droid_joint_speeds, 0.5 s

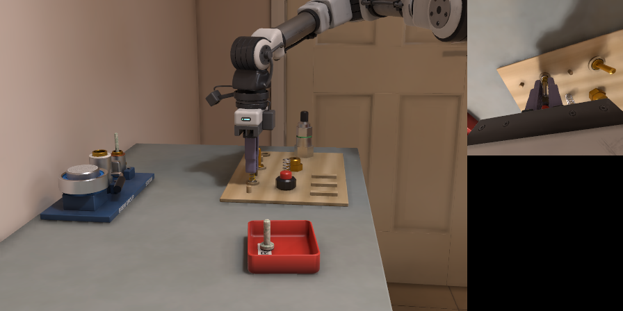R joints 67 95 -106 126 -96 74 -117, 619 -41 47, 1 0 -100, -6 -100 0, 13. Torso joints 667. Base. Camera 474 1038 360, 16 -95 -26, -99 -16 -2

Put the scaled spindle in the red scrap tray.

[0.00, 0.00, 0.00, 0.00, 0.00, 0.00, 0.00, 0.79, 0.000, 0.000, 0.000, 0.000]
